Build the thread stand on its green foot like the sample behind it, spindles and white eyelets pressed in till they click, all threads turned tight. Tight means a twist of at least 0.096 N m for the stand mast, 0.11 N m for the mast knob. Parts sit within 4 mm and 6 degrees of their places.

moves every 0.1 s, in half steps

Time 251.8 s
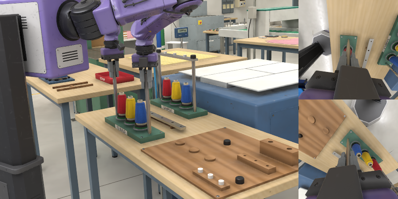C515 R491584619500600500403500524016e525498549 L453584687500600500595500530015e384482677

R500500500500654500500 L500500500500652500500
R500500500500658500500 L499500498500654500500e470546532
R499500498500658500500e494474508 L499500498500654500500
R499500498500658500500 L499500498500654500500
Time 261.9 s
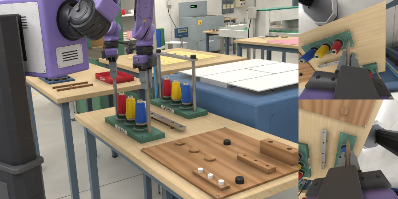C515 R491584619499600501434500425016e495459573 L453584687500600500509500600015e370520689

R502500499497570497500
R502500499496532498500
hold
hold
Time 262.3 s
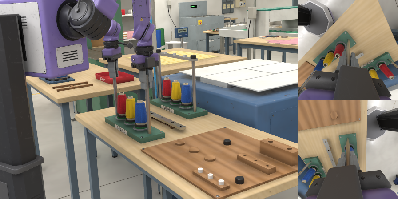C515 R491584620499600501414500448016e488456577 L453584687500600500537500593015e370521689

hold
R500500497496500498513 L500500500500500500513
hold
hold
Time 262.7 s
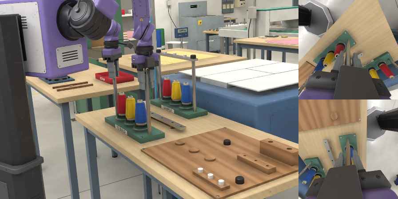C515 R491584619500600501414500449029e487456578 L453584687500600500538500593028e370521689

hold
R500500500500492500500 L500500500500494500500
R500500500500456500500e504502499 L500498500500458500500
R500500500500414500500 L500498500500414500500
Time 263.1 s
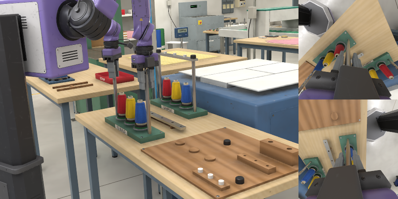C515 R491584619500600500416500445029e487456578 L453584687500600500534500594028e370521689

R500500500500378500500 L500498500500376500500e501478502
R500500500501358502500 L500500500500356500500
R500500500501350502500e567528459 L500500500500348500500
R502500499500348500500 L500500500500346500500
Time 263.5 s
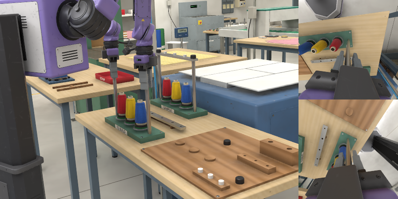C515 R491584619500600500466500406029e493458574 L453584687500600500470500595028e370517689

R500500500500348500500e570540453 L500500500500346500500e506470501
R501498502500348500500 L499498498500346500500
R501498502500348500500 L499500498500346500500e509470498
R501498502500348500500 L499498498500344500500
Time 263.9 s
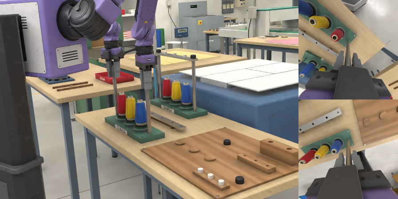C515 R491584619500600500542500409029e503464568 L453584687500600500412500547028e371512689

R502500499500346500500e561552458 L500498500500344500500e507468497
R500500500500346500500 L500498500500344500500
R500500500500346500500e552556460 L500500500500344500500e509468495
R501500502500348500500 L500500500500346500500
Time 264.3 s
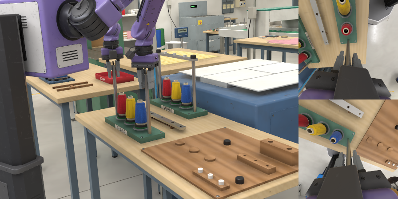C515 R491584619500600500594500466029e512471562 L453584686500600500405500470028e372507689

R501498502500348500500 L498500501500346500500
R501500502500348500500e534550469 L498500501500346500500e511462494
R500500500500346500500 L498498501500344500500
R500500500500346500500e531550472 L500498500500344500500e512464490
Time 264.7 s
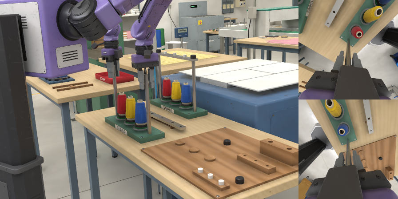C515 R491584619500600500591500541029e517479557 L453584687500600500454500411028e374502688

R500498500500346500500 L500498500500344500500
R500498500500348500500 L500500500500344500500e517462486
R500498500500348500500 L500500500500346500500
R500500500500348500500e518540480 L500500500500346500500e517460483
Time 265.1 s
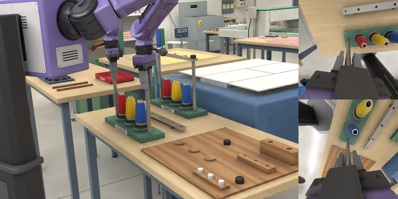C515 R491584619500600500536500593029e521485554 L453584686500600500531500405028e376496686

R500500500500346500500 L498498501500346500500
R500500500500346500500 L500500500500344500500e521458478
R501500502500346500500 L500498500500344500500
R500500500500346500500e511536486 L500500500500344500500e524458473
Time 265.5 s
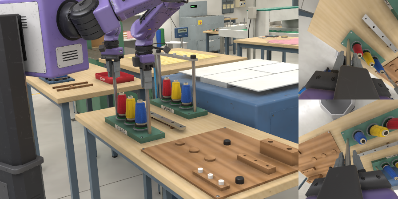C515 R491584619500600500460500592029e523490552 L453584686500600500589500454028e380489682

R500500500500346500500 L500498500500346500500
R500500500500354500500 L498498501500352500500e524460470
R500500500500390500500 L500498500502388499500
R500500500500432500500
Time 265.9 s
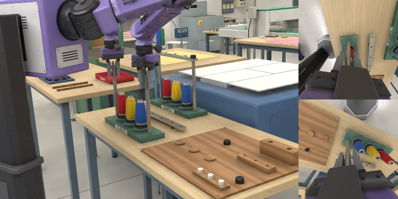C515 R491584619500600500408500540029e524495550 L453584686500600500596500527028e384483678

hold
R500498500500490500472 L498500501500490500472
L498500501
hold
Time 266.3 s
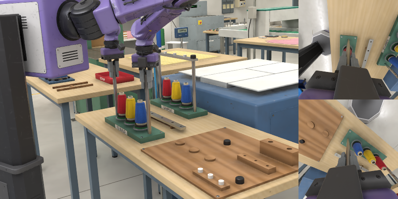C515 R492584619500600500404500528016e524495550 L454584687500600500592500540015e384482677

R497500500500500500500
R498500501500508500500 L498500501500506500500
R498500501500544500500 L497500500500544500500
R500500500500588500500e495488504 L497500500500586500500e481526524
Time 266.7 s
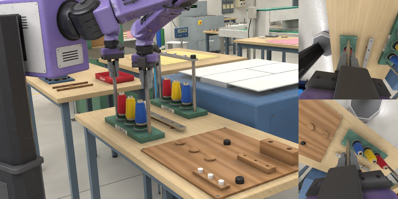C515 R492584619500600500407500536016e524495550 L453584687500600500595500532015e384482677

R497500500500626500500 L497500500500624500500
R497500500500646500500 L498500501500644500500e471546534
R497500500500654500500 L498500501498652501500
R497500500500658500500e490470513 L498500501498654501500e473550530
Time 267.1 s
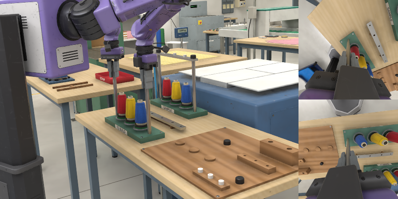C515 R492584619500600500453500588016e523491551 L454584687500600501593500463015e380488682

R496500501500658500500 L498500501498656501500
R496500501500658500500 L497500500498656501500e478548523
R497500503500658500500 L497500500498656501500
R495500504500660500500e482462520 L497500500498656501500e481546518
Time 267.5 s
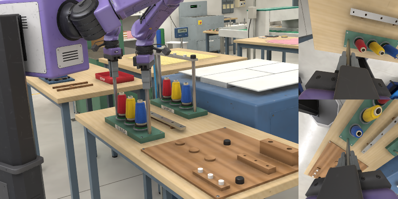C515 R492584619500600500531500595016e521486553 L454584687500600500539500408015e377494685

R495500504500660500500 L497500500498656501500
R495500504500660500500 L498500501498656501500e487542513
R497500505500658500500 L498500501500654500500e489542512
R497500505500658500500 L498500501500654500500
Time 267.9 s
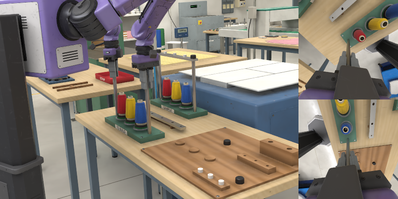C515 R492584619500600500590500543016e518480556 L454584687501600500462500407015e374501687

R497500505500658500500e467452532 L497500500500654500500e489542509
R498500507500660500500 L498500501500656500500
R499500506500660500500e459450536 L498500501500656500500e491540508
R499500506500660500500 L498500501500656500500
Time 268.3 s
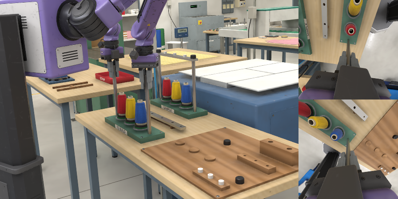C515 R491584619500600500594500465016e513473561 L454584687500600500408500461015e372506689

R499500506499660498500e449450542 L498500501500656500500e493538503
R501500504499658498500 L498500501500656500500
R501500504499658498500e457464533 L498500501500656500500e493538503
R501500504499658498500e434454549 L498500501500656500500
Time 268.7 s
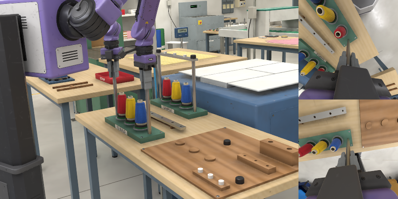C515 R491584619500600500540500408016e505465566 L453584687500600500408500539015e371512689

R503500503499660498500 L498500501500656500500
R503500503497660500500 L498500501500656500500e493532501
R501500502497660500500 L498500501500656500500
R501500502499660498500 L498500501500656500500e492536499
